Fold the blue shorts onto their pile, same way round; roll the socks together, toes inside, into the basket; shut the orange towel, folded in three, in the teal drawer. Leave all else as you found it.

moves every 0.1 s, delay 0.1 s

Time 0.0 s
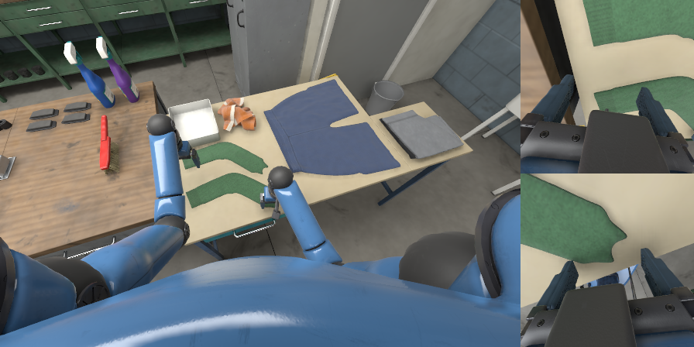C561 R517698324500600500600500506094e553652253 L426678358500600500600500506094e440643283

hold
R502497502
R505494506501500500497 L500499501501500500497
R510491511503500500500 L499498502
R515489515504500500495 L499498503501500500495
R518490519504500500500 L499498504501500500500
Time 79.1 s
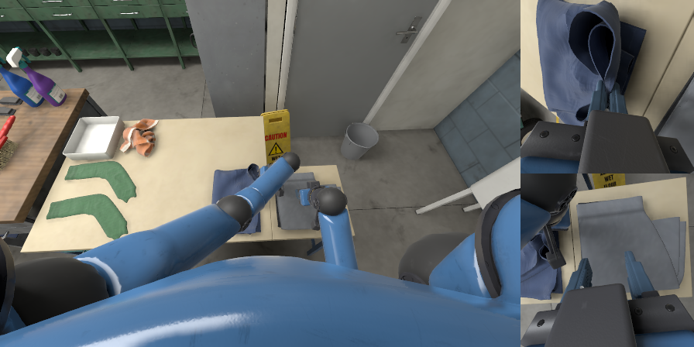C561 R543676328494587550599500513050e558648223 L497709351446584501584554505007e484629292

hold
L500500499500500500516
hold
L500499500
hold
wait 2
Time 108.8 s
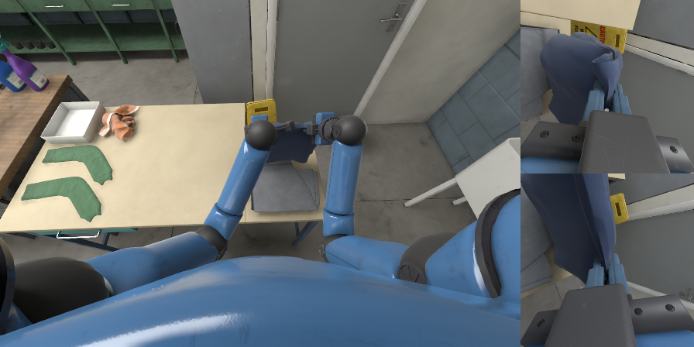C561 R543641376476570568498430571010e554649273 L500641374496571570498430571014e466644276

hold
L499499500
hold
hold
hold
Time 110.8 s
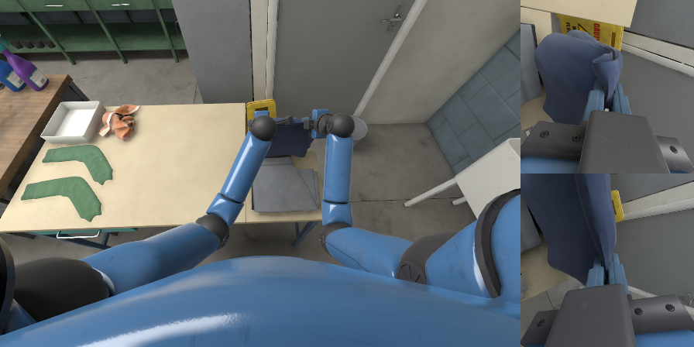C561 R545653392477567571497427568010e555647279 L502653391497568573497427568014e468640283

R501510479504500500500 L501509479504500500500
R502508475503500500500 L501507476504500500500
R502507475503500500500 L501507475503500500500
R501508477 L501508477502499500500
R501508478502500500500 L501508478502499500500
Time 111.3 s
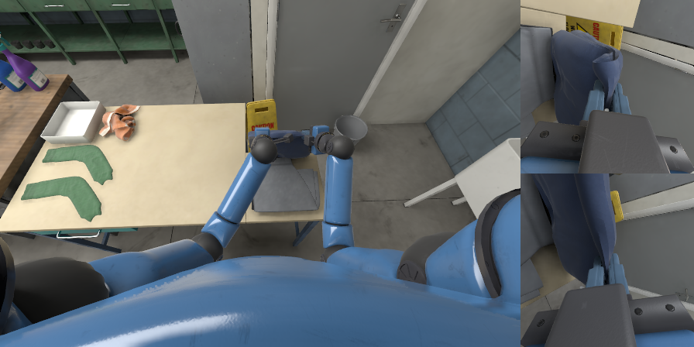C561 R546659381477562575497423564010e555651265 L503659380497564577497423564014e464646272

R501508479502499500500 L500509479502500500500
R501509479502499500500 L501509479
R501509479 L501509478502500500500
R501510479501500500500 L501510478
R501511479502500500500 L500510480
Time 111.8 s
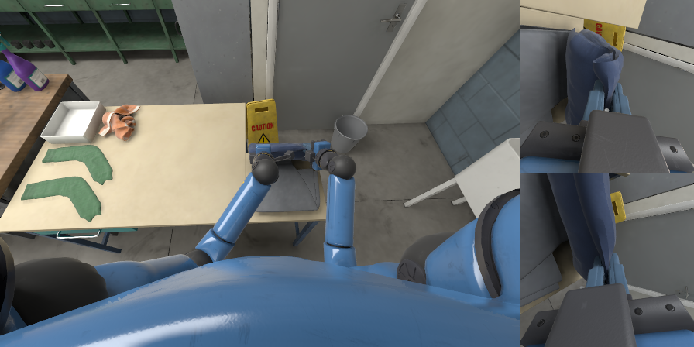C561 R546664370476560576497421561010e554652250 L503664367497561579497421561014e459649261

R501512480 L501511481501500500500
R501513480501500500500 L501513481502500500500
R501514481501500500500 L501514481
R501514481 L500514481501500500500
R501514481501500500500 L501514481502500500500
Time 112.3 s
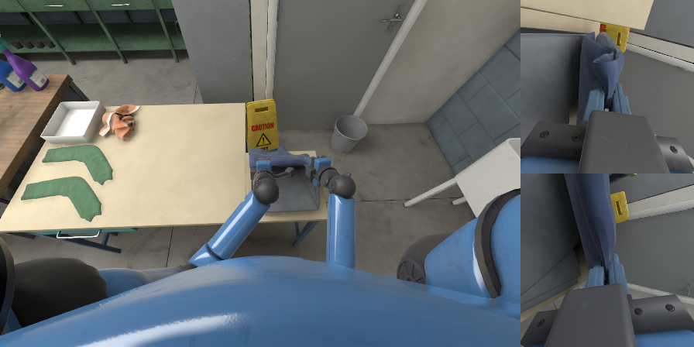C561 R547672359476558578497420560010e552651236 L504672357497560580497420560014e454651252

R501514482 L501514481
R501515482 L500515482
R501516482 L500515483
R501516483 L501516483
R501514485 L501515485
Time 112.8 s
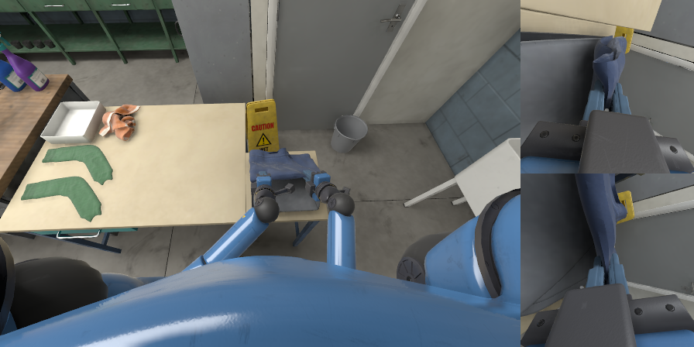C561 R547680349476558578498419559010e550648225 L504680347497559581497419558014e448652246

R501513488 L500513487
R500510491 L500509490
R500507493 L500506494
L500504497
hold
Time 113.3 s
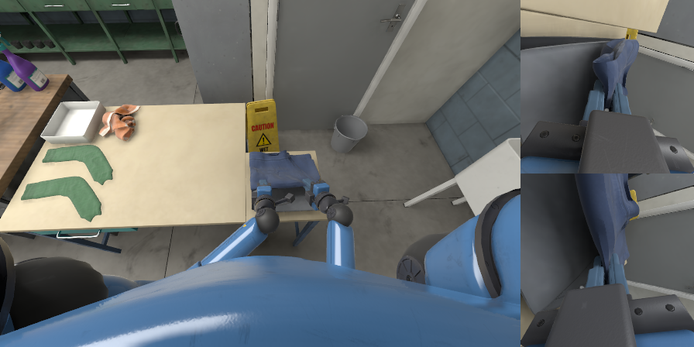C561 R547686343476558578497419559010e549646219 L504686342497559581497419558014e445652243

hold
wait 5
L500499500
R500500502 L500499502 B498500500
R500500504 L500499504 B496500500
R500499505 L500499505 B494500500
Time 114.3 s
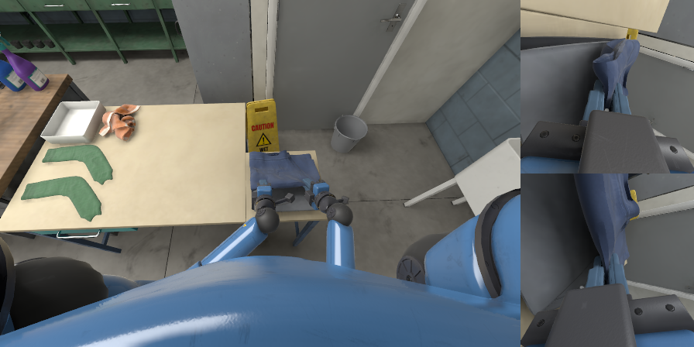C561 R547686344476558578497419559010e549646219 L504686342497559581497419559014e445652243

R500499507 L499499507 B492500500
R500500509 L499499509 B490500499
R500500510 L499499510 B488500499
R499499512 L499499512 B487500500
R499499513 L499499513 B486500500
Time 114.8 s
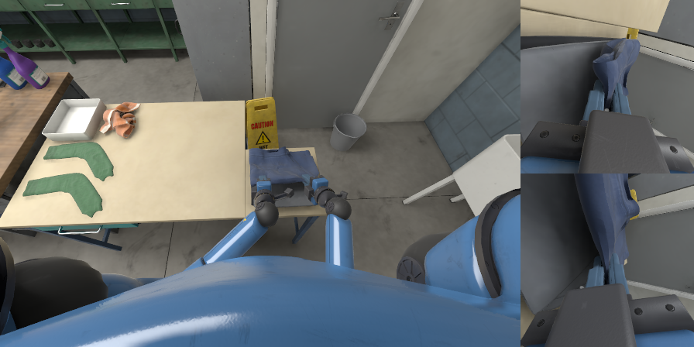C561 R547686349476558578497419559010e550648224 L504686347497559581497419559014e447652246

R499499514 L499499514 B486500499
R499499515 L499499515 B485500499
R500500515 L499500515 B485500500
R500500515 L499499515 B485500500
R499499514 L499499514 B485500500
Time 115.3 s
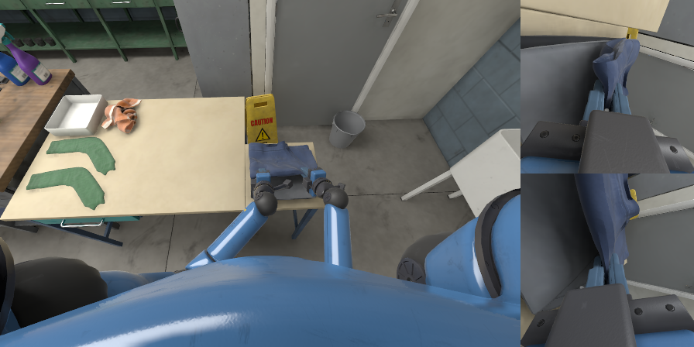C561 R547686358476558578498419559010e552650232 L504686356497559581497419559014e451652250

R499499514 L499499514 B485500499
R499499513 L499499513 B486500499
R500499512 L499499511 B488500500
R500499510 L499499510 B489500500
R499500509 L499500509 B491500500
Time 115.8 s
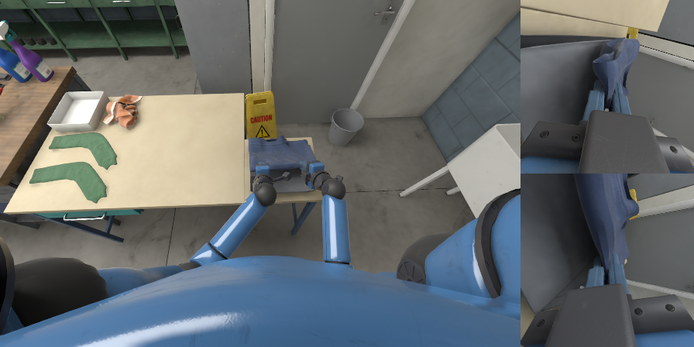C561 R546686365476558578498419559010e553651240 L503686363497559581498419559014e454651254

R500500507 L500500508 B493500500
R500499506 L500499506 B495500500
B496500499
R500500501 L499500501
hold
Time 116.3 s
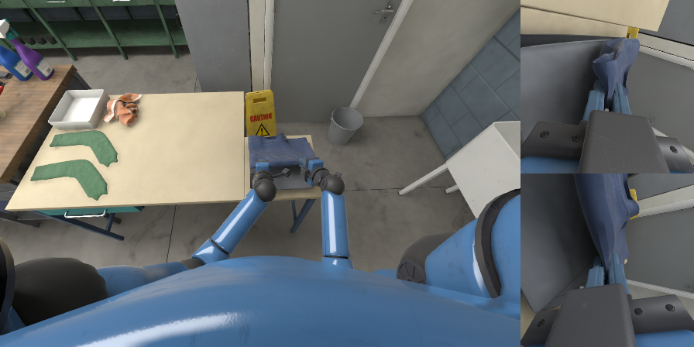C561 R546686368476558578497419559010e553652243 L503686366497559581497419559014e456651256

hold
hold
hold
hold
hold
